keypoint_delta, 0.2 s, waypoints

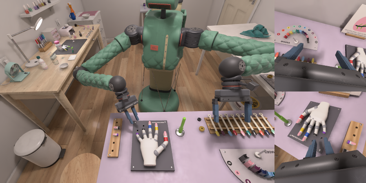R -58 599 387, 36 75 -56, -83 -3 -56, 25. L 351 482 298, -3 72 -70, -100 -1 4, 110. Base. Camera 675, -5 71 71, 100 7 0

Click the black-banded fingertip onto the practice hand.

R468501490517499521526499510 L500500500 B500500500
